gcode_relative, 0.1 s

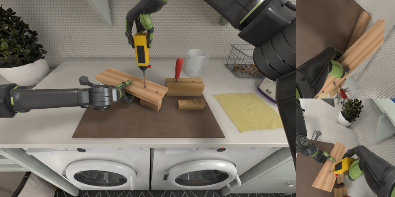R 551 30 296, 1 -1 -100, 54 84 0, 33, tips 0 20 122, 24 65 124, 8 71 125, -11 44 56, -22 42 51. L 593 89 102, 88 -47 3, -15 -23 96, 13, tips 13 -33 124, 21 -62 126, 4 -59 124, -12 -56 121, -27 -56 109. Base. Head 0 41. Camera 110 1 439, 75 0 -66, 0 -100 0

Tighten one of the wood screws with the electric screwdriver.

T1 G91 G1 X0.4 Y-0.5 Z0.8 A-0.1 B-0.1 C0.3 S18.2
T2 G91 G1 X0.5 Y-0.3 Z1.2 A0.0 B0.0 C0.0 S0.0
